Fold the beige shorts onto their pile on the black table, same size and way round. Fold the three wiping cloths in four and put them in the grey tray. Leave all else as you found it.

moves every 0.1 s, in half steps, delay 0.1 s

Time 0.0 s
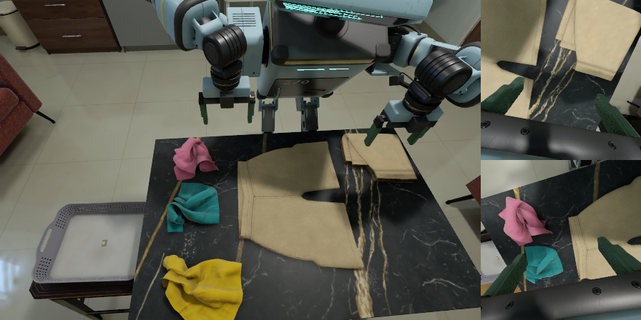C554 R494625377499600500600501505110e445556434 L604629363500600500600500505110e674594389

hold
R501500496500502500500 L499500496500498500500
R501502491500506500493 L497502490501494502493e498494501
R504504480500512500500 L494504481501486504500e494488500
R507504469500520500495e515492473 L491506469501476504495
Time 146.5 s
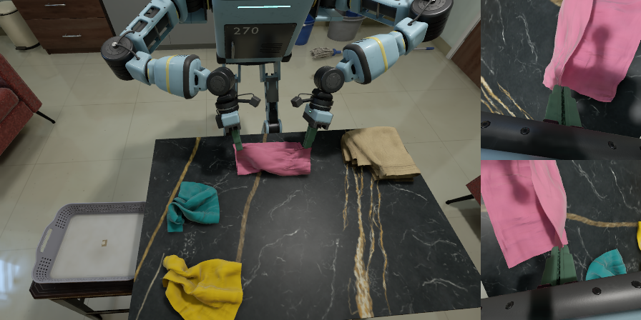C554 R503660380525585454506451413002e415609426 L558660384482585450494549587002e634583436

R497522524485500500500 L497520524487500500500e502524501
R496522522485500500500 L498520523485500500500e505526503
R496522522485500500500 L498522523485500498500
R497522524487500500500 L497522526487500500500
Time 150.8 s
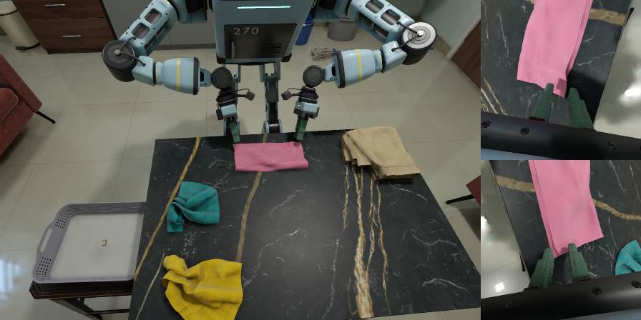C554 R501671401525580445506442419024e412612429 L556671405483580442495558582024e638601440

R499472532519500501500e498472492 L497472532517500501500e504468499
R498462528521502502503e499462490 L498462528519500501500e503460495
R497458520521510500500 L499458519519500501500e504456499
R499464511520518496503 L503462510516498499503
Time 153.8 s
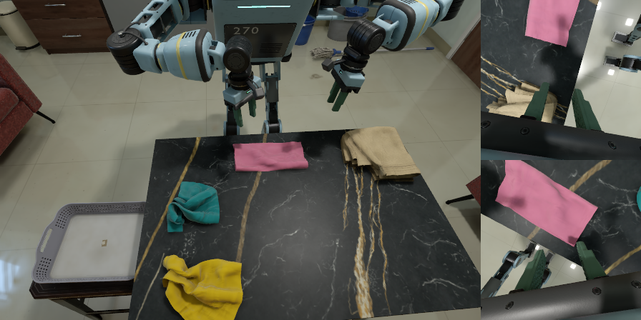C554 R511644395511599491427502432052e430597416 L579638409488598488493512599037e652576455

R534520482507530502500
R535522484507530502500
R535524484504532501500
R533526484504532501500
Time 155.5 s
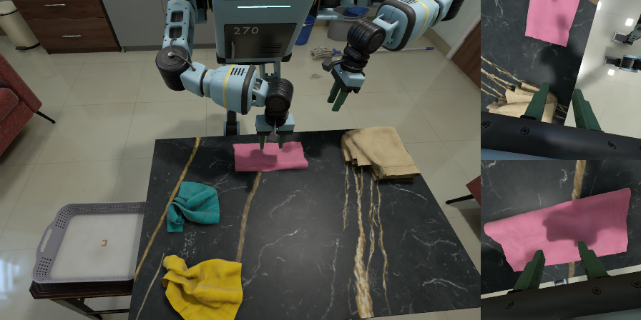C554 R530665386499600500400499493052e458607413 L579638409488598487493512599037e652576455

R499524498
R501532496499500498500
R500536494
R498534494
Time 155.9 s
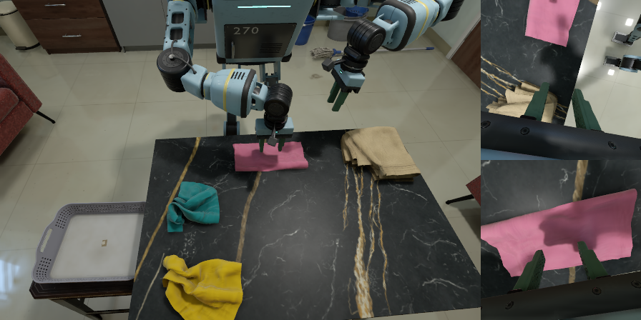C554 R530671386500600500400500493052e458611414 L579638409488598487493512599037e652576455

R499528498
R499518498
hold
hold
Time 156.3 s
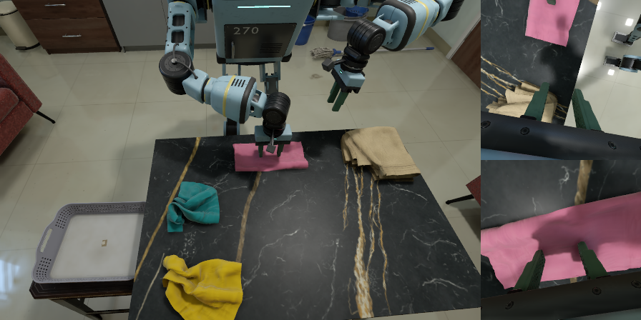C554 R529676385500600500400500493052e458612414 L579638409488598487493512599037e652576455

hold
R500502500
R500506500
R500508500
R500508500
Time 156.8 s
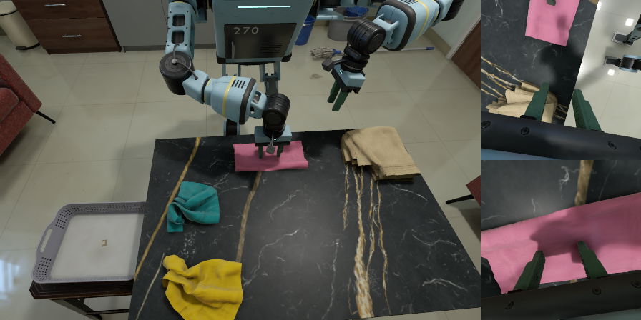C554 R530677385500600500400500493052e458613414 L579638409488598487493512599037e652576455

R500508500
R500508500
R500508500
R500508500
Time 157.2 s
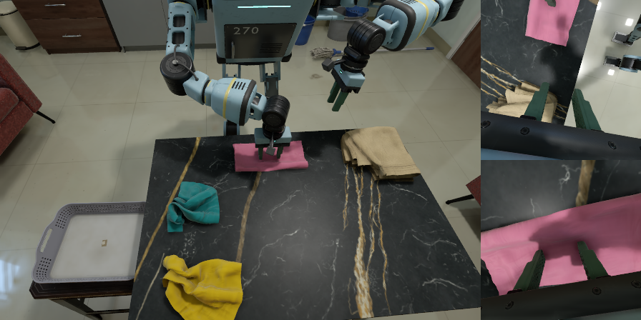C554 R530678385500600500400500493052e459614415 L579638409488598487493512599037e652576455

R500510500
hold
hold
hold
R500510500499500498492
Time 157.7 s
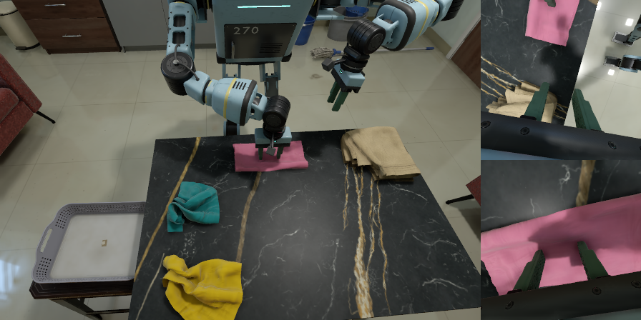C554 R530678385500600499400500493052e459614415 L579638409488598487493512599037e652576455

hold
R501508502
hold
R500508500502500499494
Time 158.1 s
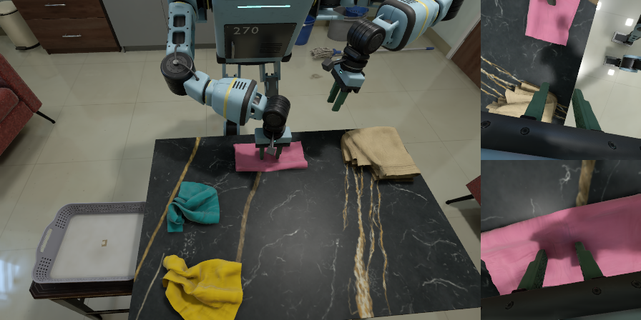C554 R530678385500600499400500493045e459614415 L579638409488598487493512599037e652576455

hold
hold
hold
R498508501501500498493
hold
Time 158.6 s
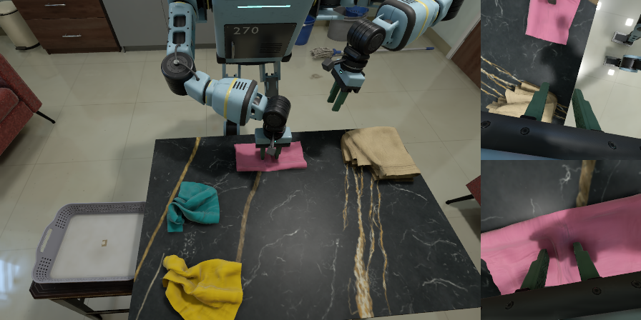C554 R530678385500600500400500493033e459614415 L579638409488598487493512599037e652576455

hold
hold
R501508502500500500493
hold
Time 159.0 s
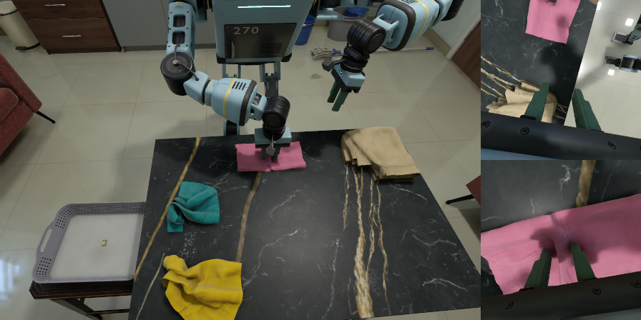C554 R530678385500600500400500493025e459614415 L579637409488598487493512599037e652576455

hold
hold
R500510500501500498493
hold
R498508501
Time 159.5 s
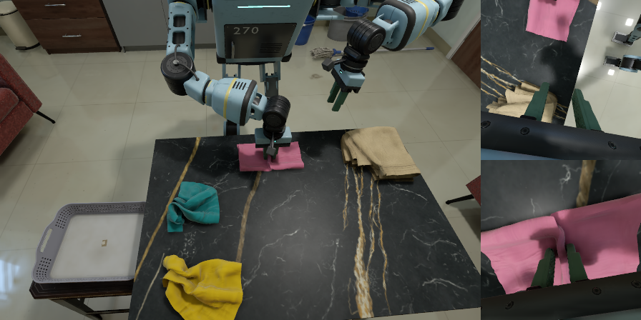C554 R530678385500600500400500493019e459614415 L579637409488598487493512599037e652576455

R498508501500500500500
R498508501500500500493
hold
hold
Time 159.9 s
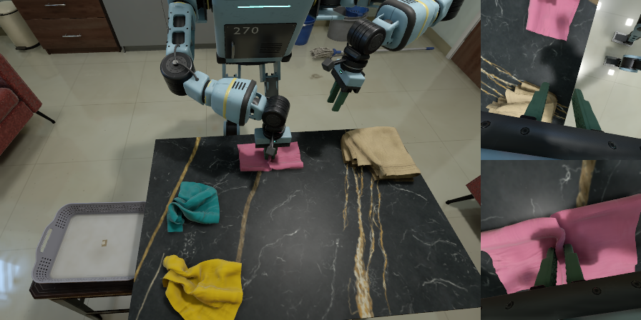C554 R530678385501600499400501493013e459614415 L579638409488598487493512599037e652576455

hold
R498510501501500502495
hold
R498508501
hold
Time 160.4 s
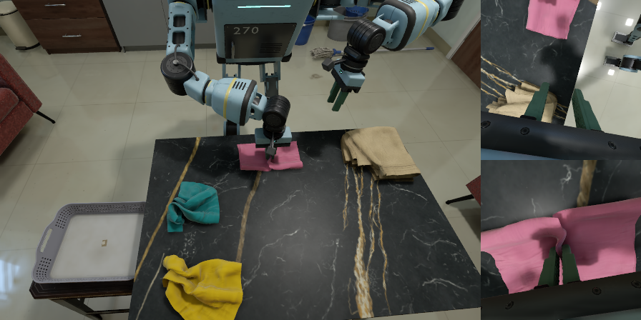C554 R530678385500600499400500493007e459614415 L579637409488598487493512599037e652576455

hold
hold
hold
R498510501
hold
hold
R498508501
hold
hold
hold
R498510501
hold
hold
R498508501
hold
hold
hold
R498510501
hold
hold
R498508501
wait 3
R498510501
hold
hold
R498508501
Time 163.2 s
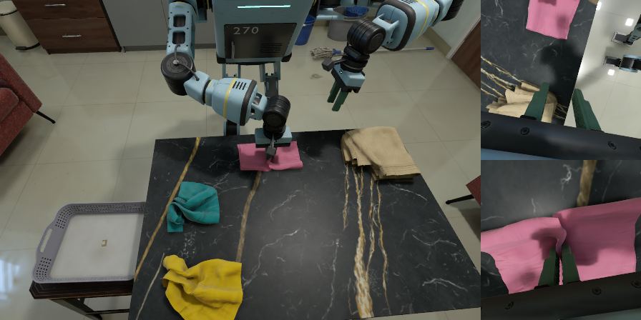C554 R530678385500600499400500493007e459614415 L579637409488598487493512599037e652576455

hold
hold
hold
R498510501
hold
hold
R498508501
hold
hold
hold
R498510501
hold
hold
R498508501
hold
hold
hold
R498510501
hold
hold
R498508501
hold
hold
hold
R498510501
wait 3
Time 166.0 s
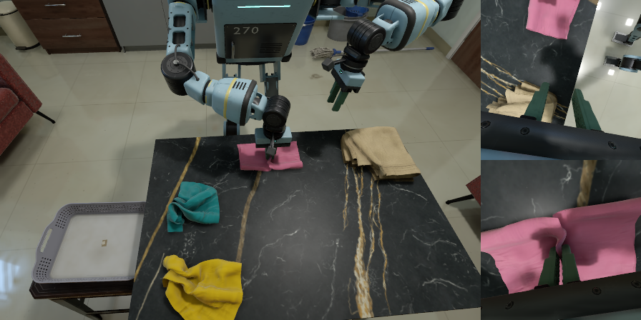C554 R530678385500600499400500493007e459614415 L579637409488598487493512599037e652576455

R498498501
R498494501
R498482499500502500495
R498470501
R498460501
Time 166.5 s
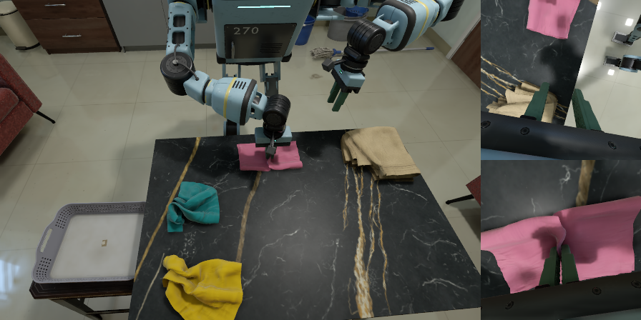C554 R530676385500600499400500494003e458612414 L579638409488598488493512599037e652576455

R500458500
R500458500502500499500
R500458500
R498458501
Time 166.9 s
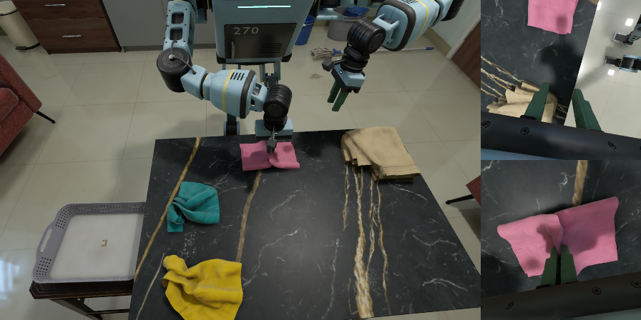C554 R529667385500600500400500494003e457608413 L579638409488598487493512599037e652576455

R498460501
R500460500
R500460500
R500458500
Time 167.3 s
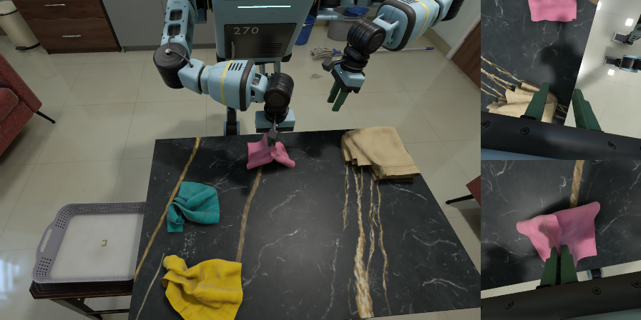C554 R529658385500600500400500494003e457604412 L579638409488598487493512599037e652576455

R498458501
R498458501
R500460500
R500460500
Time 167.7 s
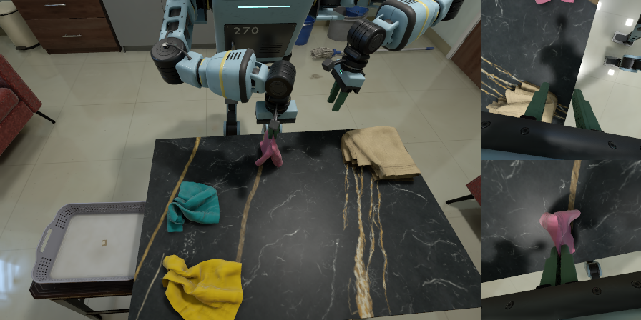C554 R529649385500600500400500494003e457599411 L579638409488598487493512599037e652576455

R500464500
R500472500
R500484500
R500492500
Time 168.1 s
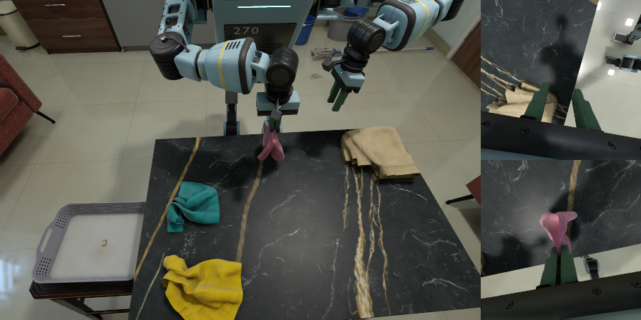C554 R529642385500600500400500494003e457596411 L579638409488598487493512599037e652576455

hold
hold
hold
hold
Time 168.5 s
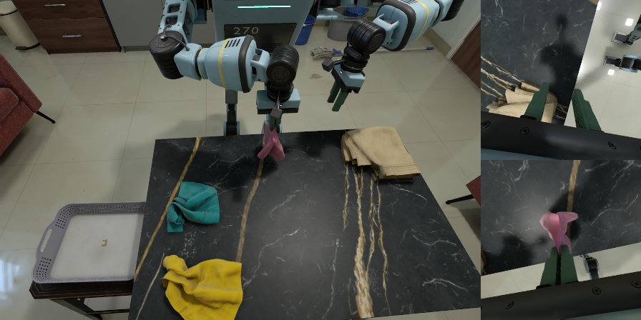C554 R529641385500600500400500494003e457596411 L579638409488598487493512599037e652576455

hold
hold
hold
hold
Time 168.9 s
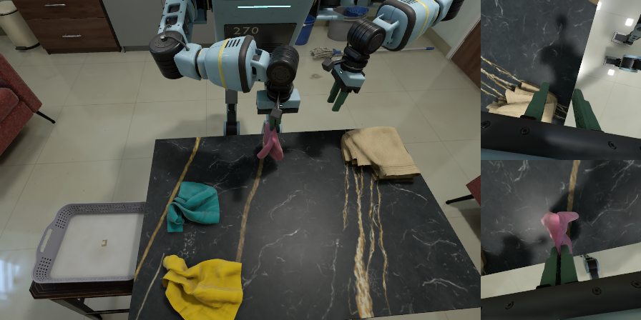C554 R529641385500600500400500494003e457596411 L579638409488598487493512599037e652576455

hold
hold
hold
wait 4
R490494501
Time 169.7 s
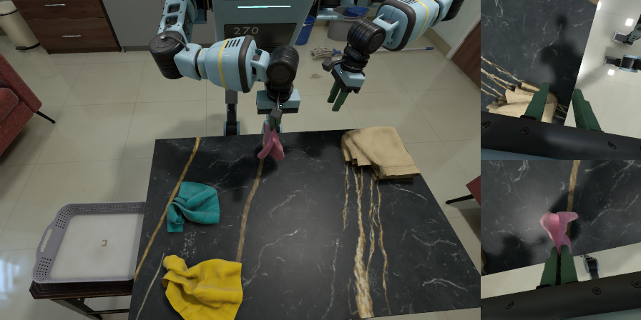C554 R529641385500600500400500494003e457596411 L579638409488598487493512599037e652576455

R477486500500498500500
R456474498
R439468499
R429466500
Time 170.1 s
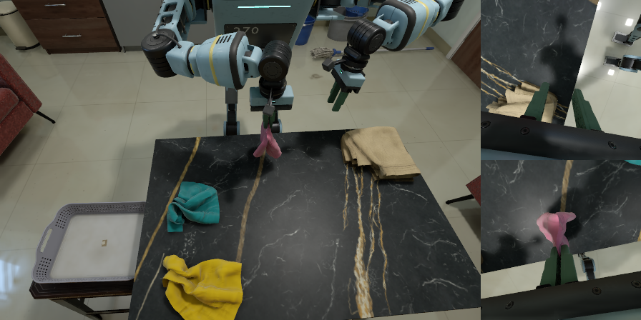C554 R521636385500600500400500493003e449594411 L579638409487598487493512599037e652576455

R427472500
R425478499501498502500e431470514
R425484499e432466516
R423488500e435482519
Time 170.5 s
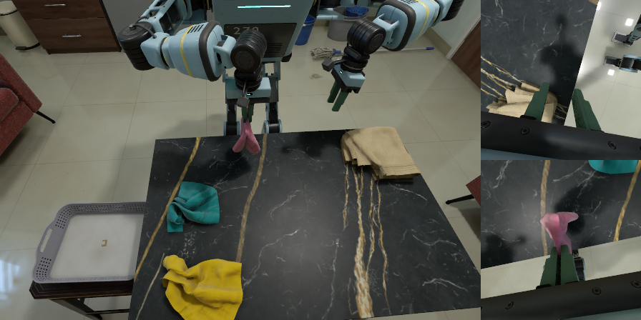C554 R505631385500600500400500493003e434589414 L579638409487598487493512599037e652576455

R423496500e436498523
R422494496
R420498496 L500502500
R424498497
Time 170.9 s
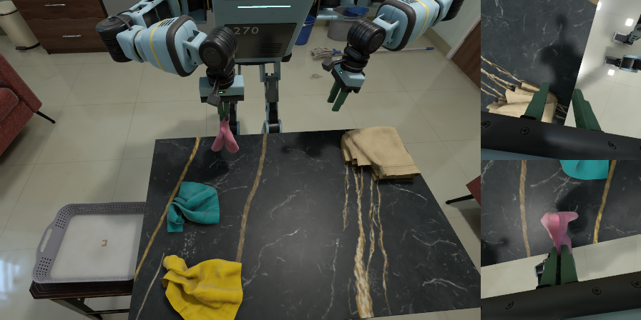C554 R488630384500600501400500493003e420588420 L579638409487598487493512599037e652576455

R429498498
R446498499
R465500500
R484500501498500501500
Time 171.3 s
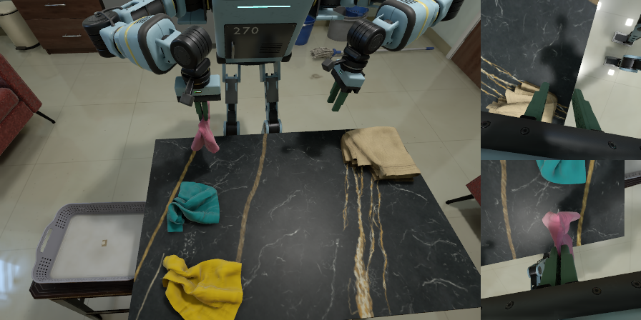C554 R476630384500600501400500493003e412589425 L579638409488598487493512599037e652576455

R496500499
hold
hold
hold
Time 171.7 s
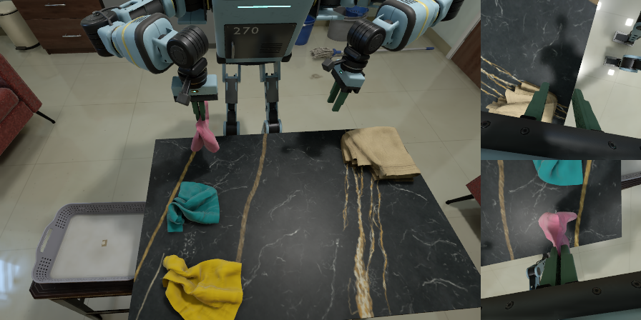C554 R475630384500600500400500493003e411589425 L579638409488598487493512599037e652576455

hold
hold
hold
B502497500
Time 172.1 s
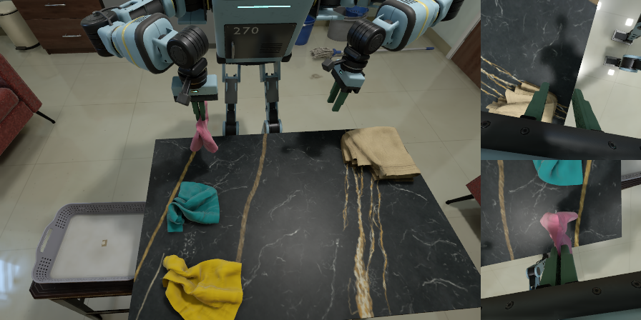C554 R475630384500600500400500493003e411589425 L579638409488598487493512599037e652576455

B504492500
B507487500
B510483500
B512479500
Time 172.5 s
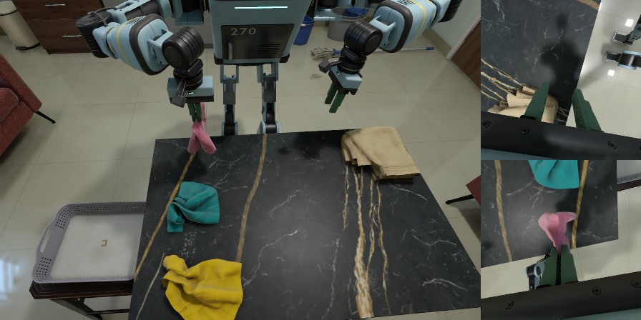C554 R471630381500600500400500493003e407589422 L574638406487598487493512599037e647576452

B514475500
B516471500
B518468500
R498502499 B520466500
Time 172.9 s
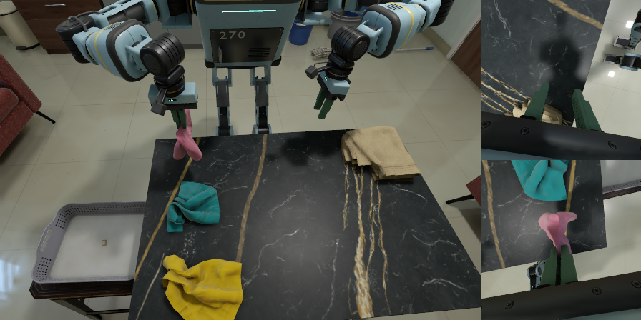C554 R459630373500600500400500493003e395589414 L563638398487598487493512599037e635576444

B521464500
B521463500
B521463500
B521463500
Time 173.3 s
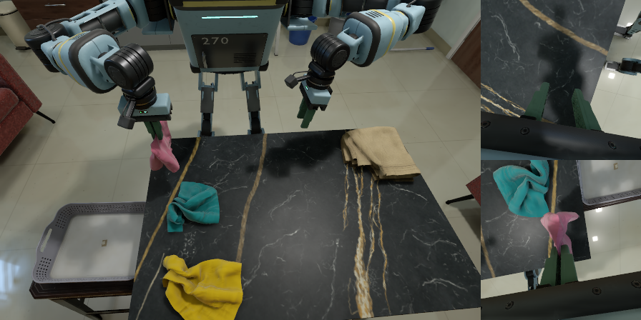C554 R444630363500600500400500493003e380589404 L547638388488598487493512599037e620576434

B521463500
B520464500
B519466500
B518469500
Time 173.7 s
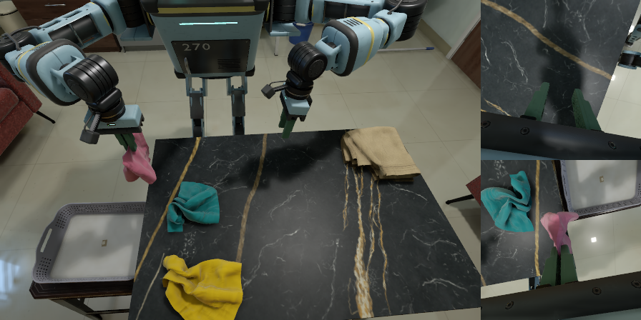C554 R429630353500600500400500493003e365589395 L532638378488598488493512599037e605576424

B516472500
B514475500
B512479500
B510483500
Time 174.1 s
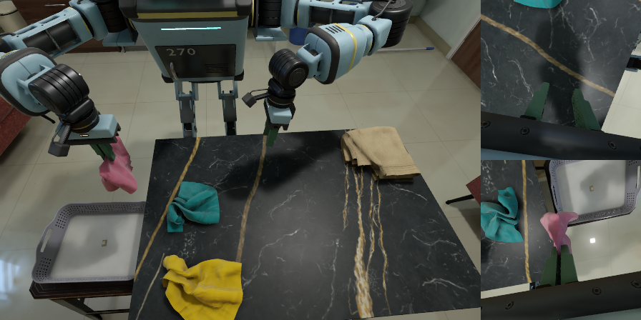C554 R418630346500600500400500493003e354589388 L522638371488598488493512599037e595576417

B507487500
B504492500
hold
hold
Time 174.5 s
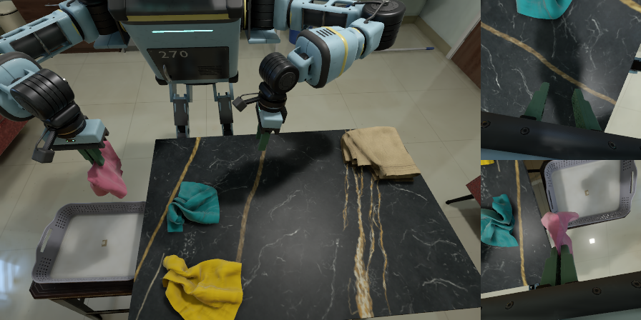C554 R414630344500600500400500493003e351589385 L518638369488598488493512599037e591576415

B501499500
B501498500
B502497500
B502496500
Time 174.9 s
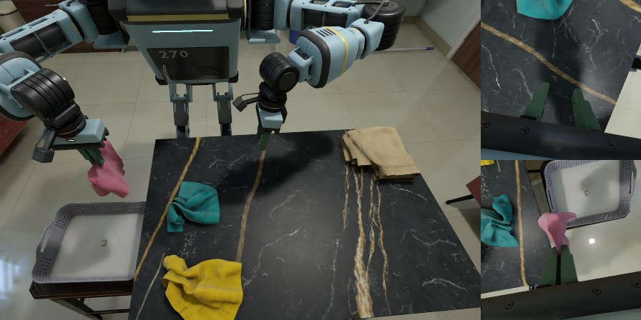C554 R414630344500600500400500493003e350589385 L518638368488598487493512599037e591576415

B503495500
B503495500
B503494500
B504493500
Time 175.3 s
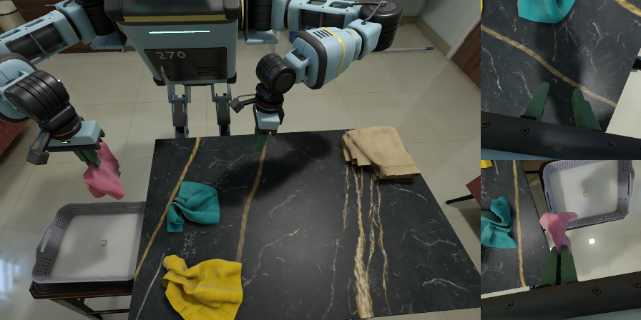C554 R412630342500600500400500493003e348589383 L516638367488598487493512599037e588576413

B504493500
B504493500
B504492500
B505491500
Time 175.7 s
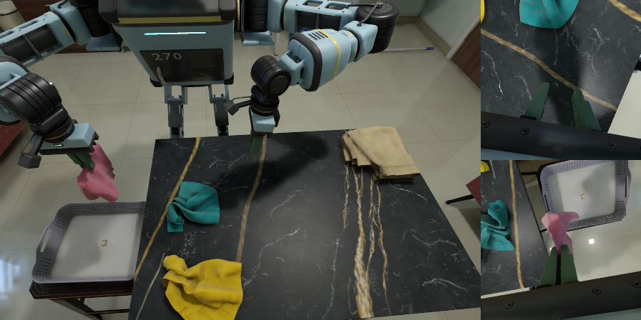C554 R409630340500600500400500493003e345589381 L513638365488598487493512599037e585576411

B505491500
B505491500
B505491500
B506491500
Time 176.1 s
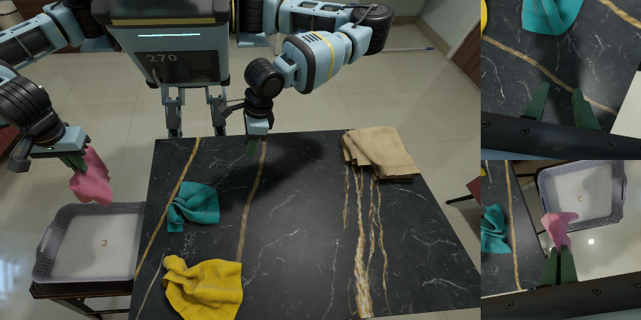C554 R405630338500600500400500493003e341589379 L509638362488598487493512599037e582576409

B506491500
B505490500
B505490500
B505491500
